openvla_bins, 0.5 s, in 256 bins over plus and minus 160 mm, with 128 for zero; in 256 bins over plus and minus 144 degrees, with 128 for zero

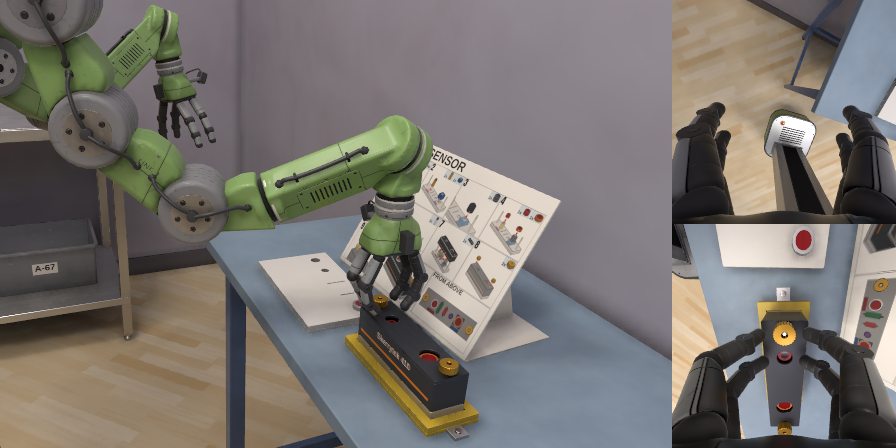R 79 122 1042, -6 92 38, 89 -12 44, 40, tips 18 -28 147, 18 29 147, -18 26 146, -18 -27 146. L -348 -202 1522, 15 91 38, 71 16 -69, 126, tips 18 74 147, 18 -74 147, -18 -74 147, -18 74 147. Base. Camera 598, 6 -92 -38

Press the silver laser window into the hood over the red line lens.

129 115 122 128 128 128 77 128 128 128 128 128 128 128 129 128 128 128 128 128 128 128 128 128 128 255 128 128 128 128 128 128 128 128 128 128 128 128 128 128 128
